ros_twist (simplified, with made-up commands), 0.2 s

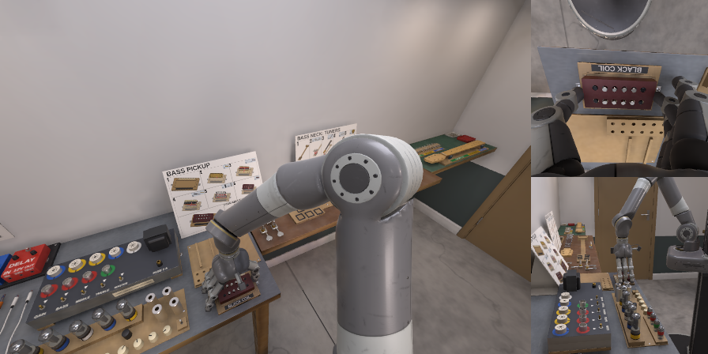R 391 240 35, -4 0 -100, -37 93 2, 118, tips 0 -72 176, 30 95 176, 0 69 177, -30 95 176. Base. Camera 27 152 745, 81 -4 -58, -5 -100 0

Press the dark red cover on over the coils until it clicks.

twist: {linear: {x: 0.001, y: -0.001, z: 0.060}, angular: {x: 0.00, y: 0.00, z: 0.00}}
gripper: {position: 0.123}
thumb: {thumb_x: 0.000, thumb_y: -0.017, thumb_z: 0.002}
index: {index_x: 0.000, index_y: 0.000, index_z: 0.000}
middle: {middle_x: 0.000, middle_y: 0.016, middle_z: 0.002}
ring: {ring_x: 0.000, ring_y: 0.000, ring_z: 0.000}
cmd_vel: {linear: {x: 0.000, y: 0.000}, angular: {z: 0.00}}
